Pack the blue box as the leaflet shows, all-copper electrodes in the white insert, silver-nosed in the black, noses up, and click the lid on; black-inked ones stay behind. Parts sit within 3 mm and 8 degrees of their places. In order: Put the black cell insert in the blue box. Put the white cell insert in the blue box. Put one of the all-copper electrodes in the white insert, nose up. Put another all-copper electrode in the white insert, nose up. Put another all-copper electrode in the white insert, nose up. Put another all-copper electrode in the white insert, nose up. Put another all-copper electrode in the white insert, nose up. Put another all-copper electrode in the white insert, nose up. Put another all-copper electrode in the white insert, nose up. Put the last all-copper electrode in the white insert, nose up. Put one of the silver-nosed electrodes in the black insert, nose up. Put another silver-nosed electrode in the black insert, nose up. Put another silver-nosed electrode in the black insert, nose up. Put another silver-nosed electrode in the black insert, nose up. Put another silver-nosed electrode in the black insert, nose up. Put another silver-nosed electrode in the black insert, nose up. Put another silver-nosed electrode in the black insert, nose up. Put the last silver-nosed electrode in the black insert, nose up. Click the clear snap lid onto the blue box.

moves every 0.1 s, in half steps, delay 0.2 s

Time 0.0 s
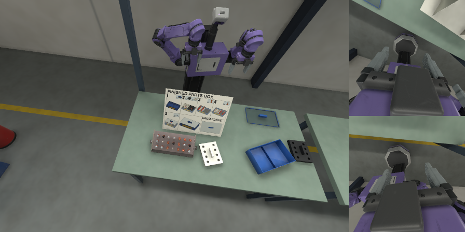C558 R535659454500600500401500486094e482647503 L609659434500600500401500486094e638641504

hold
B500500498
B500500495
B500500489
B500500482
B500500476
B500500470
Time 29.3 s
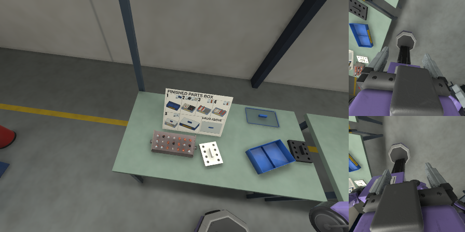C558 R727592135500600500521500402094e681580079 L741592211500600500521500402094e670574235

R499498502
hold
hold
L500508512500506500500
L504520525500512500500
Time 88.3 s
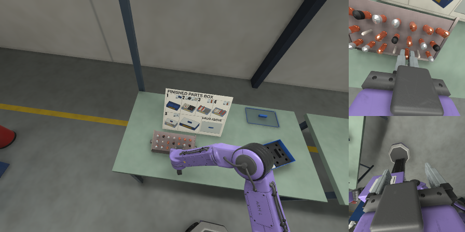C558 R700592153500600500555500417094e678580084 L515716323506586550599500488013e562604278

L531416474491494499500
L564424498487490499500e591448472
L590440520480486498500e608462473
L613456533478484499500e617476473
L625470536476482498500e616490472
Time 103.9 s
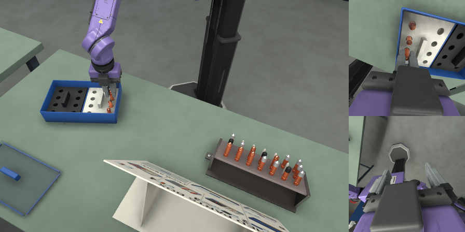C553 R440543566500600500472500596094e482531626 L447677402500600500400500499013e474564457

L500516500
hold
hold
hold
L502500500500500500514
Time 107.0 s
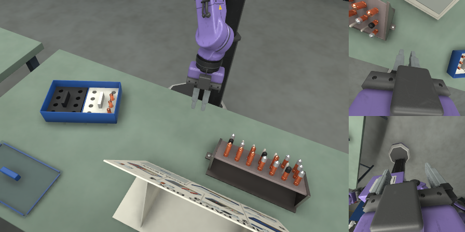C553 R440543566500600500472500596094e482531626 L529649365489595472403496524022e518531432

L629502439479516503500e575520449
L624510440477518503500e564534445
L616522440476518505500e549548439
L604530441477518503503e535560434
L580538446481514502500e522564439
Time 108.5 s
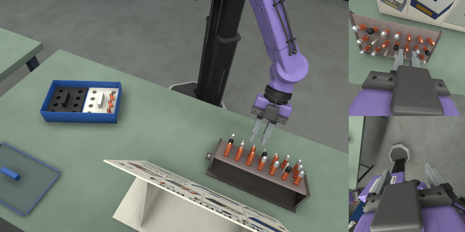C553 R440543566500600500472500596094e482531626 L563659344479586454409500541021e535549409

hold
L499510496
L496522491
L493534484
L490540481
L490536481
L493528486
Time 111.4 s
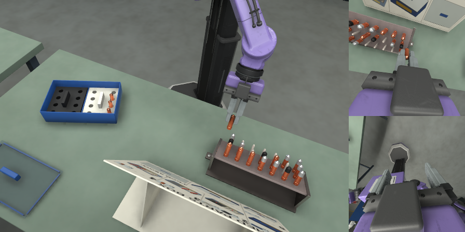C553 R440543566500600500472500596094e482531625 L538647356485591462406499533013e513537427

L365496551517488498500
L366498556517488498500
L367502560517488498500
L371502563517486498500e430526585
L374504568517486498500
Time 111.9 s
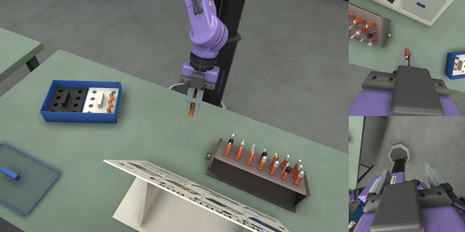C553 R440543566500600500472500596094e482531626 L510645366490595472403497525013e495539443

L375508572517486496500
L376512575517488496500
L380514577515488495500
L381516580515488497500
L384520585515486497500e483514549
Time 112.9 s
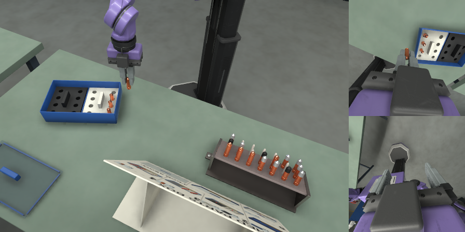C553 R440543567500600500472500596094e482531626 L459652400499600494400500505013e482546466

L431542562510492500500
L451544546508494500500
L471538526
L485530513
L495520505
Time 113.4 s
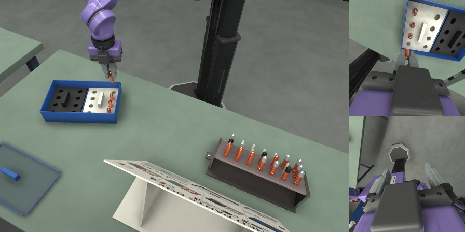C553 R440543567500600500472500596094e482531626 L447661411500600500400500500013e480550464

L498512502
hold
L500502500
hold
hold
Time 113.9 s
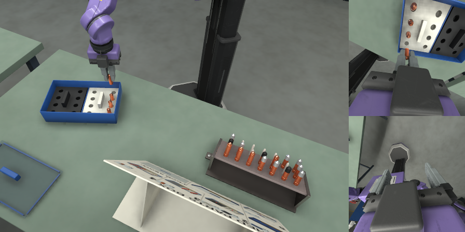C553 R440543567500600500472500596094e482531626 L446663411500600500400500500013e479551463

L502510498
L504522499
L504540499
L502550498
L502552500
L500546500
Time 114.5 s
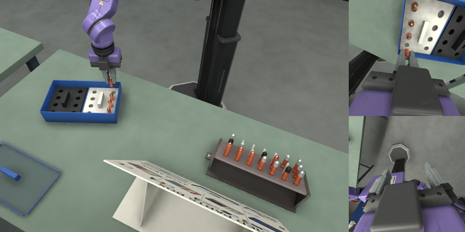C553 R440543567500600500472500596094e482531626 L447669411500600500400500500013e478554461

L500540500
L500534500
L500530500
L500524500
L500516500
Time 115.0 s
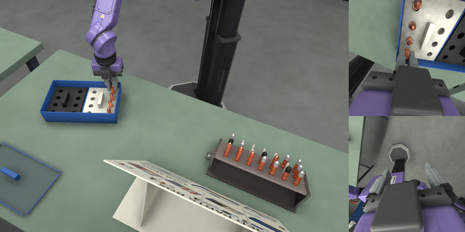C553 R440543567500600500472500596094e482531626 L447677411500600500400500500013e476559459

hold
hold
hold
L502500500500500500515
L500500500500500500505
hold
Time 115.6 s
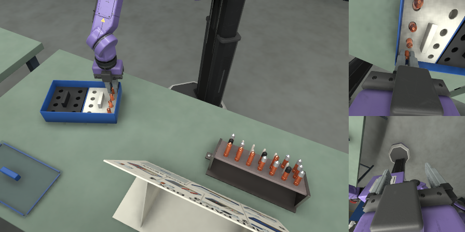C553 R440543567500600500472500596094e482531626 L447679411500600500400500500014e475560458

hold
L502496500
L502484500
L502466498
L508440494e514464522
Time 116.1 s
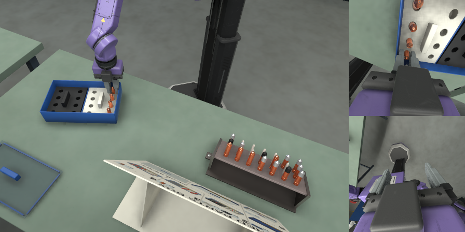C553 R440543566500600500472500596094e482531626 L447678411500600500400500500018e475560458

L520418486498500500500e521448523
L549418466496502499500e530440511
L579428448496504501500e537440490
L604448431494504501500e540448470
L614464423494506501500e540454458
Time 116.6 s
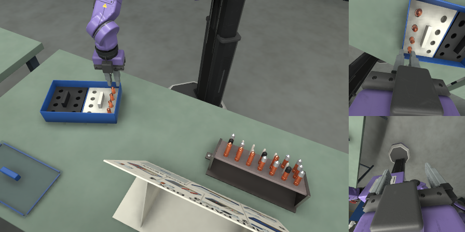C553 R440543567500600500472500596094e482531626 L453664407500600498400500501018e480550460

L619474420494506501500e541460448
L621476419492506500500
L621476421492506500500
L620476423492506500500
L620478423492508500500
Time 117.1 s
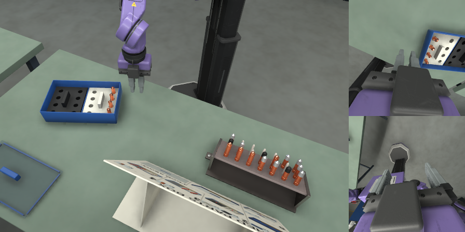C553 R440543566500600500472500596094e482530626 L477658390498600493400499505018e489541450

L622478421491508502500
L622478421491508502500
L622478421489506502500e566484443
L622478423490506500500
L622478423490506500500
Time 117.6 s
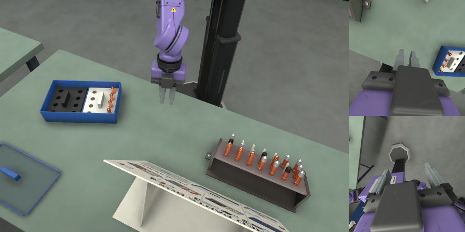C553 R440543566500600500472500596094e482531626 L505653373496599487401497511018e503536437

L622480425489508502500
L624480425489508502500
L624482425489508502500
L625482426487508501500
L625484428487510501500e583510459
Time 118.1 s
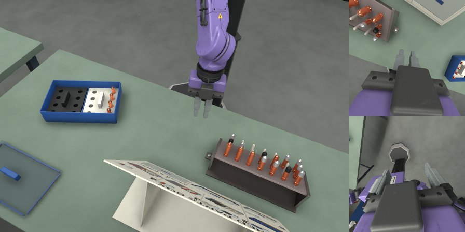C553 R440543566500600500472500596094e482531626 L530649357494598480401497516018e519534426

L627484430487510501500e570518463
L628486433485510501500e554526461
L630488435483510502504e546534459
L631494439481514504500e546538459
L630500450478516505500e552542461
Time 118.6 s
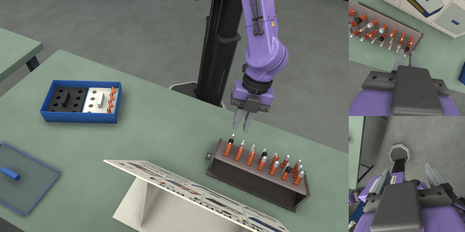C553 R440543566500600500472500596094e482531626 L553646345491596473403497523021e534538418

L619516474474520504500e560536469
L601534498470522506500e563532475
L570550508472520504500e554534477
L546554506477516503500e538538476
L521548499485510501503e519536478
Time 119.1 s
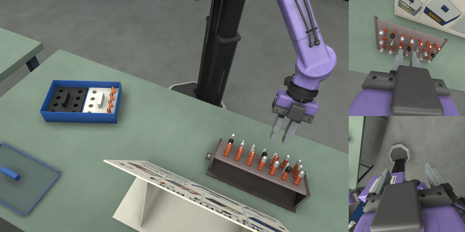C553 R441543566500600500472500596094e482531626 L576650340482590459407498537022e545546411

L508536494e506530481
L502522492496502499497e497522487
L499512494e492516490
Le493510494
hold
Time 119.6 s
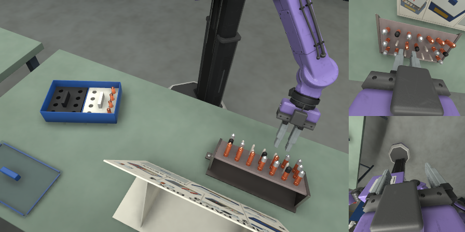C553 R440543566500600500472500596094e482531626 L579657339480587454409501541021e547552407

hold
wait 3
L498506498502500502500
L495512493e496518489
L493522486e489528483
L492530482e484536480
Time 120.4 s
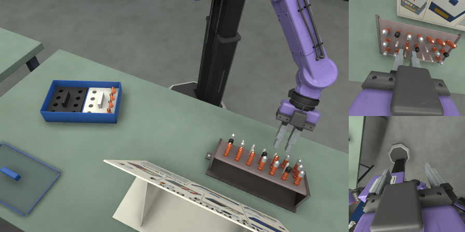C553 R440543566500600500472500596094e482531626 L579658338480587454409500541021e547553407

L490536479e486540480
L490538479e494540482
L491532484
L495526487
hold
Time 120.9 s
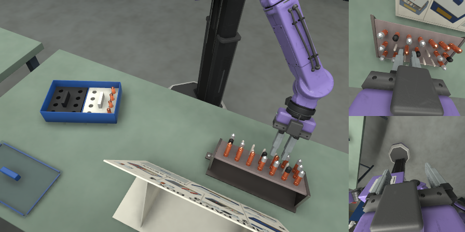C553 R440543566500600500472500596094e482531626 L577665335479587455409499541021e545561403

L499508496
hold
L500500500500500500479
hold
hold
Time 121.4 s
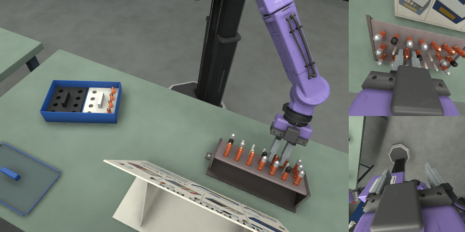C553 R440543566500600500472500596094e482531626 L577667333479587455409500541013e545562402

hold
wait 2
L503486507
L507472516
L510450527
L512432538
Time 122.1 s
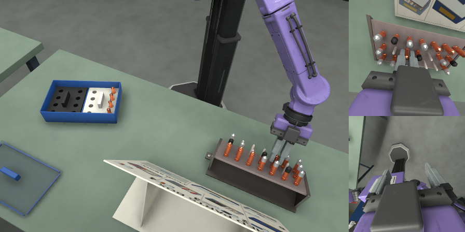C553 R440543566500600500472500596094e482531626 L577665334479587455409500541013e545561403

L496422546502498500500
L472422551504496499500
L433436550509494498500
L401454547511492498500
L377472544513492497500e402454552
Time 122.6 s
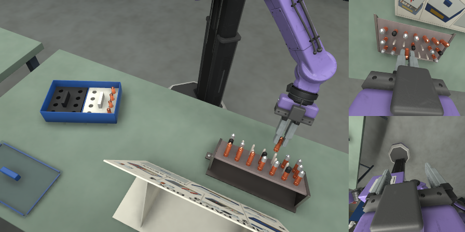C553 R441543567500600500472500596094e482531626 L573650344481588456408499539013e537548409

L366482541515490497500e397464555
L361488542515490497500e396474559
L361490542515490497500e400480561
L361492542515490497500e403488564
L362492540515490497500e407496567
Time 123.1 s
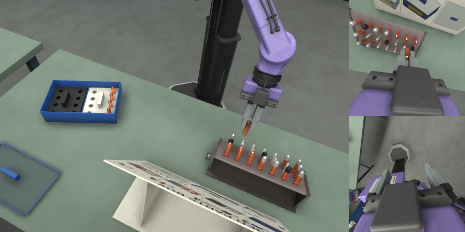C553 R440543566500600500472500596094e482531626 L548647351485591462405498532013e517540421

L362496540515490497500e410502570
L362498540515490497500e416510571
L362500540515490497500e421516570
L364502541513490499500e427520570
L364502541513490499500e431524568
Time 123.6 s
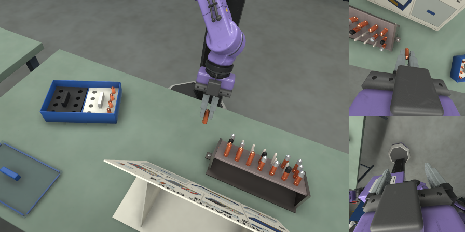C553 R440543566500600500472500596094e482531626 L520646359490595471403498525013e498541435

L364504541513488499500e438528564
L363506543515488497500e444534559
L364510541515488497500e451534553
L364512541515490497500e457536546
L364514541513490497500e463538539
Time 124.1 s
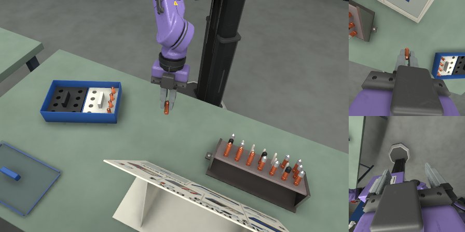C553 R440543567500600500472500596094e482531626 L492646367494598479401497517013e485547448

L364514541513490497500e468538532
L364516541513488499500e472540522
L364518541513488499500e475542513
L366520539513488499500e477544503
L366522539513490497500e479548493
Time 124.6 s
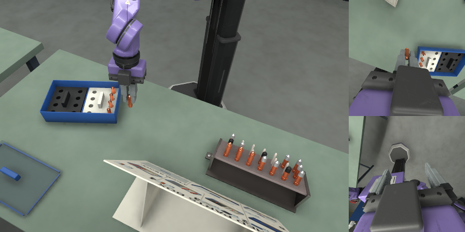C553 R440543567500600500472500596094e482531626 L464649375497599488400498509013e478555455

L368524540513490499500e479554483
L375530537513490499500e484556478
L388536532511492498500e486562470
L414542526508492500500e490558473
L439544517506494501500
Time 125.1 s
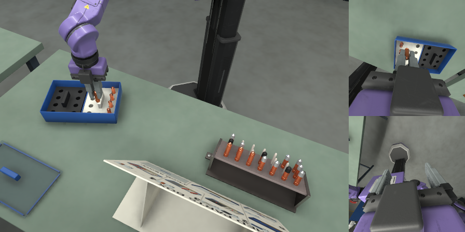C553 R440543567500600500472500596094e482531626 L435656384501600498400501501013e474566452

L465540510
L481530504
L494518501
L498510500
hold
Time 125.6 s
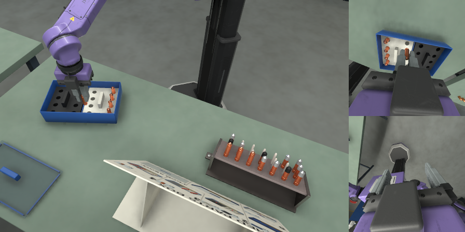C553 R440543566500600500472500596094e482531626 L428662386500600500400500499013e473574448

hold
hold
hold
L502512500502500498500
L502524500504500499500
L502540500
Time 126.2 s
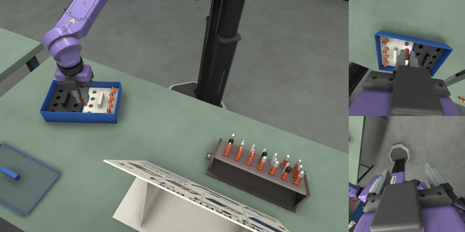C553 R440543566500600500472500596094e482531626 L428663385500600500400500499013e473575448

L500550500
L502552500
L500548500
L500540502
L500534502
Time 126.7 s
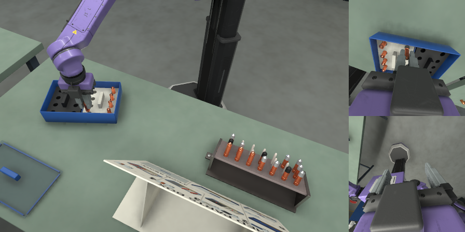C553 R440543566500600500472500596094e482531626 L429674386500600502400501499013e473581445

L500530500
L500524500
L502518500
L500508500
hold
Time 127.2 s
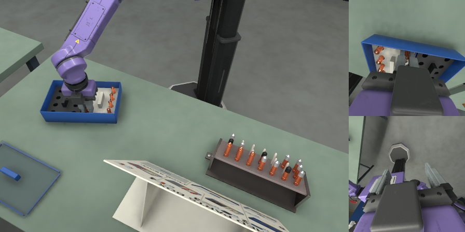C553 R440543566500600500472500596094e482531626 L429679386500600502400500499013e474585444

hold
hold
L500502500500500500514
L500502500500500500505
hold
hold
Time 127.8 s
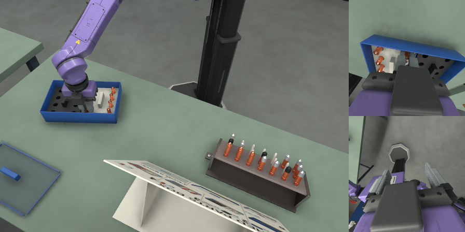C553 R440543567500600500472500596094e482531626 L429679386500600501400500499027e474585444

L500496500
L500484500
L502466498e498478510
L510438494e499456514
L523418487498502500500e500440518
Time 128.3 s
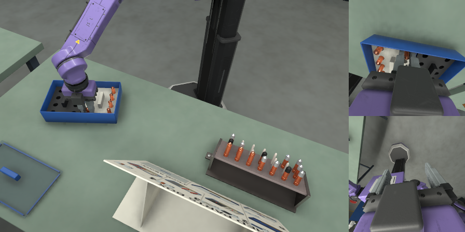C553 R440543566500600500472500596094e482531626 L429676386500600501400500499018e473584444

L554418469496506501500e504430517
L587432452491508502500
L612454439489508502500
L624468434487510501500
L630478433487510501500e517456487
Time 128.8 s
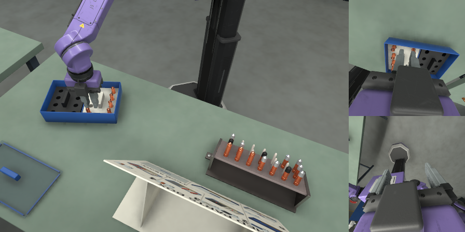C553 R440543567500600500472500596094e482531626 L440663379499600497400499503018e474570448

L632482434487510501500e519464482
L632482434487510501500e522466476
L632480435485510503500e526466469
L631480437485512503500e531464464
L635480440485512503500e536464461
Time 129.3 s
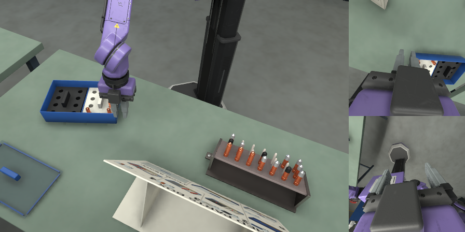C553 R440543567500600500472500596094e482531626 L470658364496599487401497511018e479562443

L636482445485512503500e541466456
L635480447485512503500
L636480451483514502500
L638480453483514502504
L641480458481514502500e567462450
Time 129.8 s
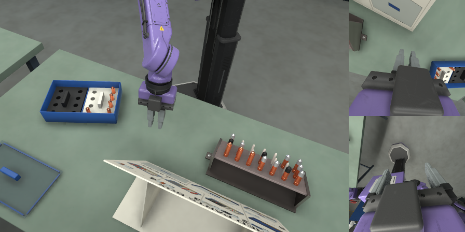C553 R440543566500600500472500596094e482531626 L495655354492597478402497519018e488554434

L639480464481516504500e573464451
L639480474478516505500e582460455
L639480482476518505500e592458457
L634484496476518505500e594460464
L627490502477518503503e591470467
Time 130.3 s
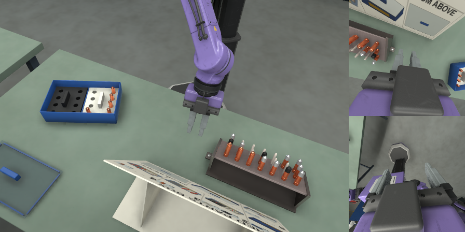C553 R440543566500600500472500596094e482531626 L523650347486593466405497530022e504546424

L604504501479516503500e579486467
L577516495483514502496e565502466
L545524490
L521524488
L506518491498502500500
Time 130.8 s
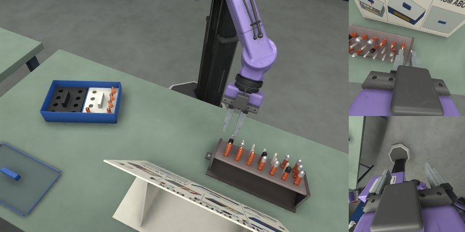C553 R441543566500600500472500596094e482531626 L544652346480587455409500541021e520543417

hold
L498504498498500500500
hold
hold
hold
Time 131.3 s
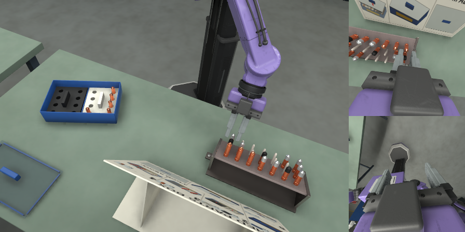C553 R440543567500600500472500596094e482531626 L544654345480587455409500541021e521545415

L500506500
L500512498
L499520494
L496526489
L493532484
L492536482
